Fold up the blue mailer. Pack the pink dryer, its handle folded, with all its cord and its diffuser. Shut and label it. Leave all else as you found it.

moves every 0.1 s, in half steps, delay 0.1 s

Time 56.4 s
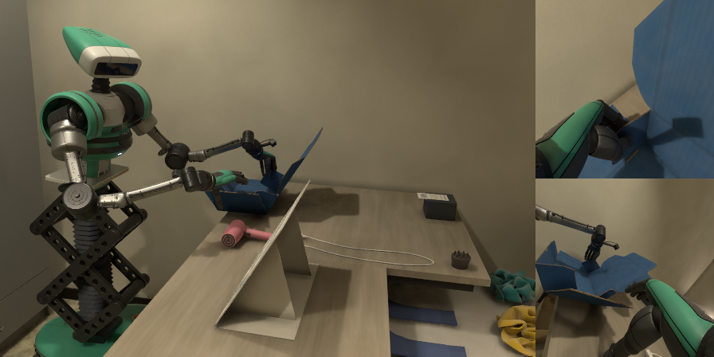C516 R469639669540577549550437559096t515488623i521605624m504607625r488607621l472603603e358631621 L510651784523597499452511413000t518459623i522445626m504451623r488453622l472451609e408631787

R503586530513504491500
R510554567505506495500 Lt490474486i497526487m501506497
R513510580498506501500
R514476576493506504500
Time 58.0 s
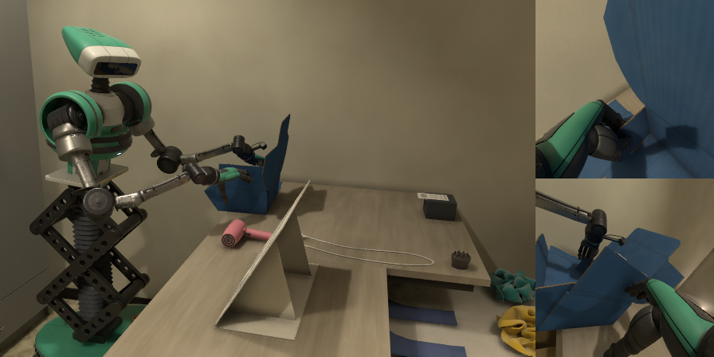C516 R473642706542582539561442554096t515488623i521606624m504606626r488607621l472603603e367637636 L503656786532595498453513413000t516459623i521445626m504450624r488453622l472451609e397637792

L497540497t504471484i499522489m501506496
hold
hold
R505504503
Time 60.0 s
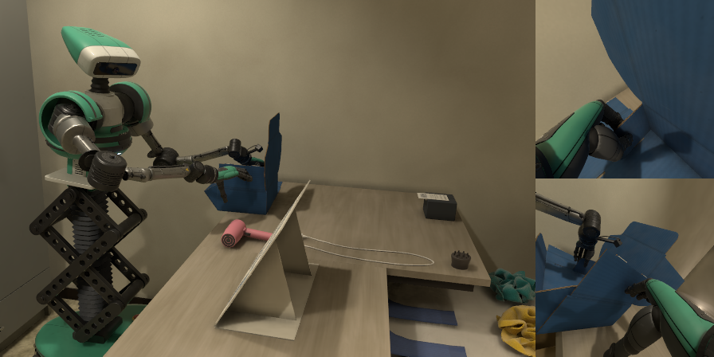C516 R473642706543582538562443554096t515488623i521603625m504606626r488607621l472603603e384599613 L501657785534594497453515413000t518456621i520443626m505449624r488453622l472451609e396638793

R505502503i500503499e516464500
Re514466502
Re514466502
R503500503500500500500i501502499e512470501
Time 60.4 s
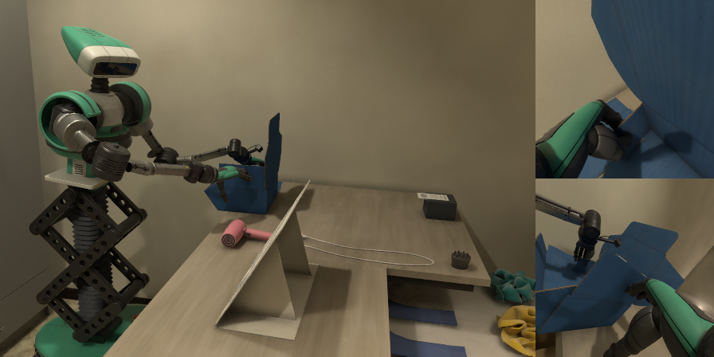C516 R473642706543582538562443554096t515488623i521605625m504606626r488607621l472603603e387593613 L501657785534594497453515413000t518456621i520443626m505448624r488453622l472451609e396638793

R499500504500504498500e506482500 L504528499
R492498506500508498500i501503499e499496498 L504526499
R485498511500512498500
R474498514500518500500 L504524499
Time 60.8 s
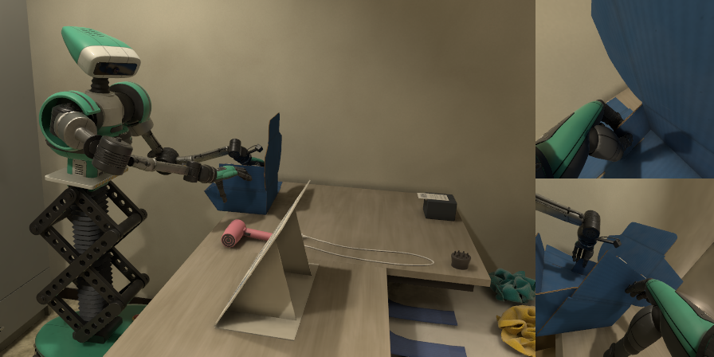C516 R471641707545581537563442551096t515488623i521606624m504606626r488607621l472603603e387591612 L501657785534594497453515413000t518456621i520443626m505448624r488453622l472451609e396638793

R453500523498530500500
R437504529500542502500
R429506535505550503500i501500500e511546530
R433508536514552503500e516560543
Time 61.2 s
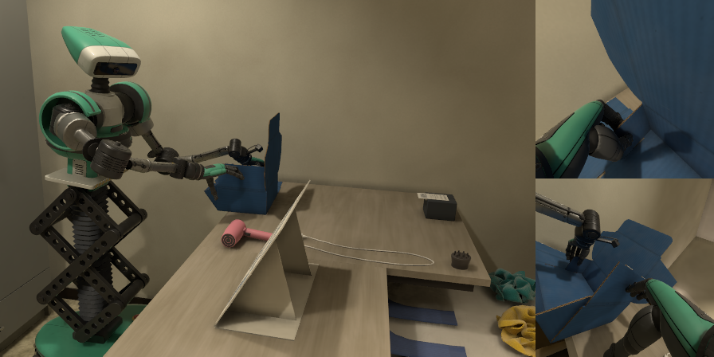C516 R459641711553581524575442531096t515488623i521607624m504606626r488607621l472603603e387597614 L501657785534594497453514413000t518456621i520443626m505448624r488453622l472451609e396638793

R439510538526550503500i501499500e513576555
R448512540533552500500i500499500e509588570
R462510542530554497500e512588592
R478508546522558495500e516580614
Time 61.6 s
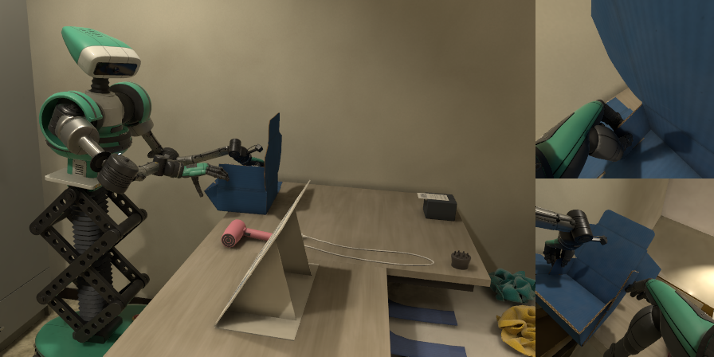C516 R449642719561577519579439492096t515488623i522606624m504606626r488607621l472603603e390613628 L501657785534594497453514413000t518456621i520443626m505448624r488453622l472451609e396638793

R492508546516560496500e516570632
R510504542511556497500e505560627
R534504527507534498500
R555506512503512497500
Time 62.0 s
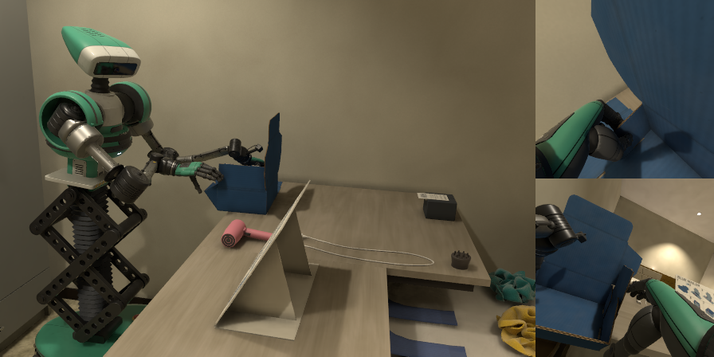C516 R449643726567574504569439461096t515488623i521606624m504606626r488607621l472603603e391624650 L501657786534594497453514413000t518456621i520443626m505448624r488453622l472451609e396638793

R570504501500496498500
R567502505498486501500i501499501
R556502514486474505500e519472482
R543502527477466509500e525464482
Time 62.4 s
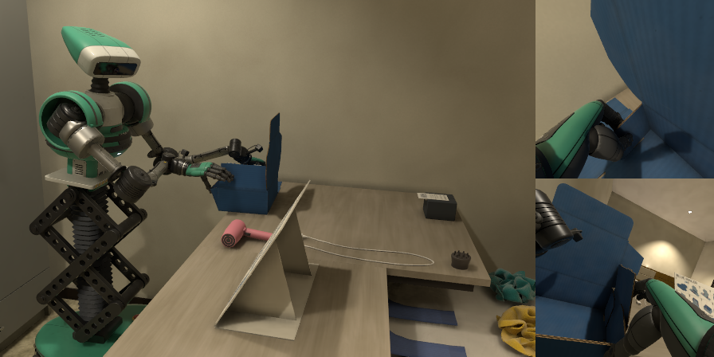C516 R462643727567574506571438467096t515487622i520607624m504606626r488607621l472603603e394621649 L502657785534594497453515413000t519456621i520443626m505448624r488453622l472451609e396638793

R533504533472464520500t501502501e527460490
R527508538469466533500i503498500e528460505
R528512536468472545500t501503501e529460522
R526516534470482552500e531464541
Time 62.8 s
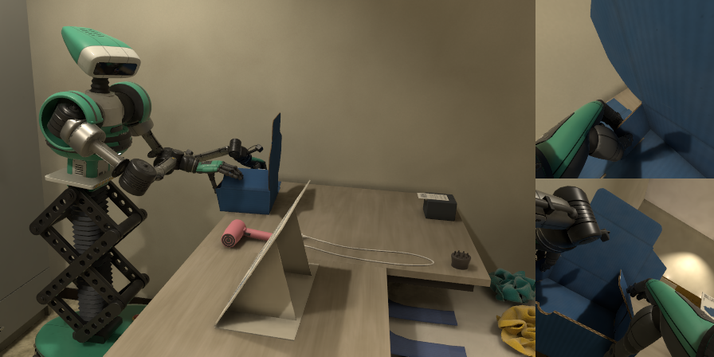C516 R466644732554584505584447493096t515486622i519606624m504606626r488607621l472603603e399613650 L502657785534594497453515413000t519456621i520443626m505448624r488453622l472451609e396638793

R524520527475498556500t501503501i503497501e530466561
R520524518479508559500i502496502e532456570
R519530505488514561500i501495502e530444559
R516530496498514555500i499499501e522454543
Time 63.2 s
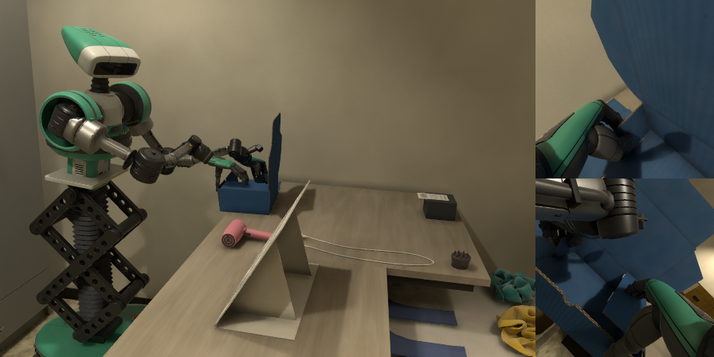C516 R469648736518598490598482500096t515488623i523603625m504608625r488607621l472603603e406604662 L502657785534594497453515413000t519456621i520443626m505448624r488453622l472451609e396638793

R510522494504510534500i499503499m500498500e511478523
Rt501502500i499504499m500499500
Rr499497501
Rr499497502
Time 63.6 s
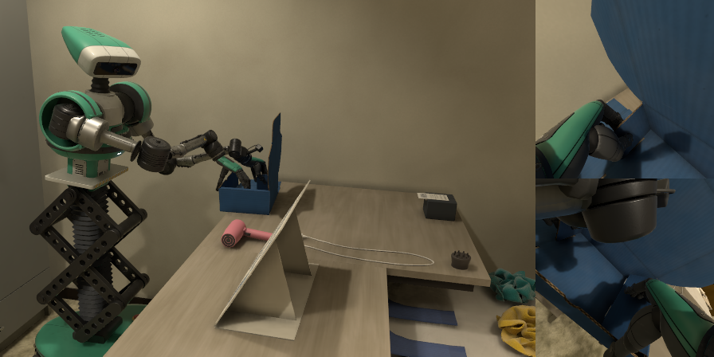C516 R469651735498600491600501494096t516489623i521603625m504606625r488609620l472603603e407601665 L502657785534594497453515413000t519456621i520443626m505448624r488453622l472451609e396638793

Rr498496502
hold
R501506496501496502500t500501500r498496501
R490506491510478501500t500502500r498495501e499500448
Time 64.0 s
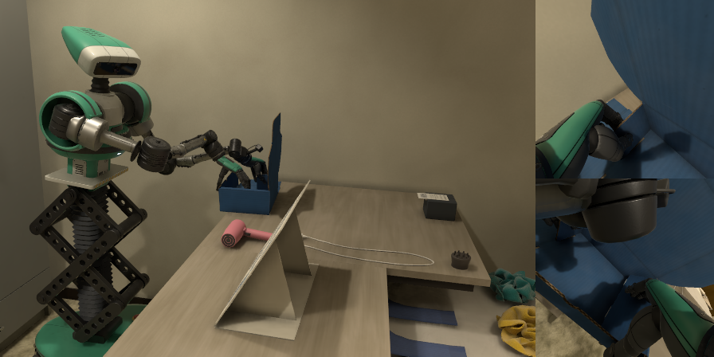C516 R469651735498600491600501494096t516490623i521605624m504606625r488609621l472603603e407601664 L502657785534594497453514413000t519456621i520443626m505448624r488453622l472451609e396638793

R479506484517458498500e492506411
R479506476515444500500t499500500e486506403
R484508473507440504500t499497500e484502419
R489508470501438502500r500496501e483494430
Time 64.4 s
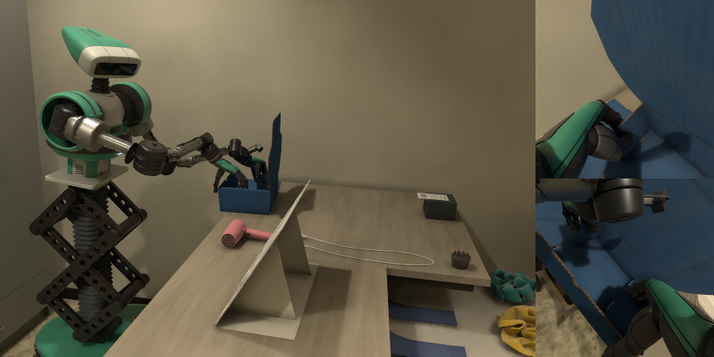C516 R466651732501600499597500525096t516491623i521605624m504606625r487607621l472603603e405601648 L502657785534594497453515413000t519456621i520443626m505448624r488453622l472451609e396638793

R493508469501438502500t500497500
R502508468501438502500t500499500
R513510466501438504500
R525510467500436502500r501497501
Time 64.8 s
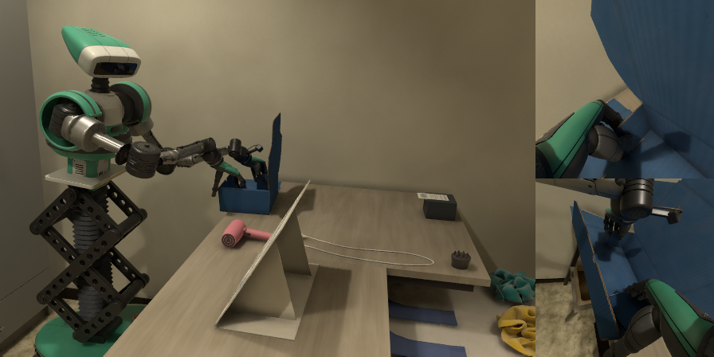C516 R465652727500600499578500563096t515488623i521605624m504606625r487606622l472603603e402599639 L502657785534594497453514413000t519456621i520443626m505448624r488453622l472451609e396638793

R535510470500436502500r501498501
R539510469501438502500r500500501
R540512471500442502500
R537514478492452492500 L504522499
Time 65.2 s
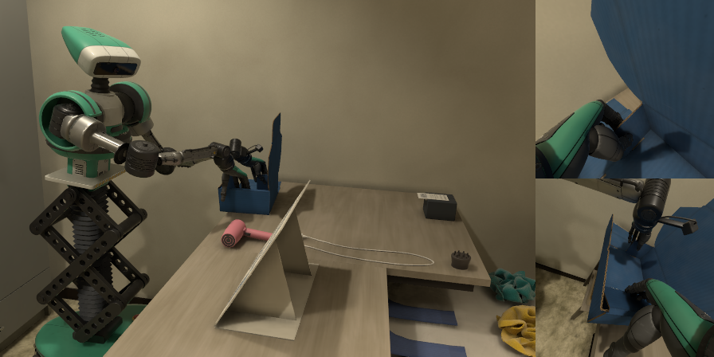C516 R471653720500600500544500590096t515488623i521605624m504606625r488606622l472603603e404599641 L502657785534594497453515413000t519456621i520443626m505448624r488453622l472451609e396638793

R534516488482464481500r499499500 L504520499
R533516500472482466500 L505516497
R532518510466496454500r499500500 L507512498
R529518516465502450500r500502499 L507506498
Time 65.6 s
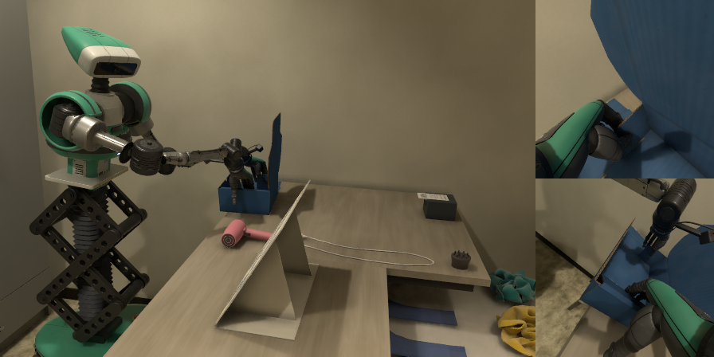C516 R478655718518597487525509597096t515488623i522606624m504607625r487605622l472603603e406597645 L502657785533594497453514413000t519456621i520443626m505448624r488453622l472451609e396638792

R527518515469502453500i499499500 L507504498
R518512511479502470500e507488514
hold
R502500499499500498500
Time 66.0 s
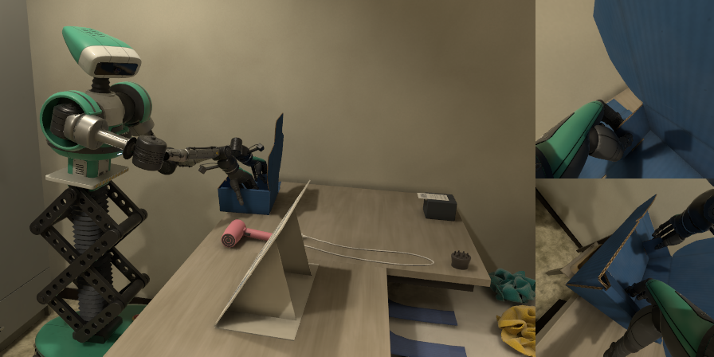C516 R483657720542585469530519594096t515488623i521604625m504606625r487607621l472603603e407595648 L502657785533594497453514413000t519456621i520443626m505448624r488453622l472451609e397638792

R500502498
Ri500503499
L504508499
Ri501503499
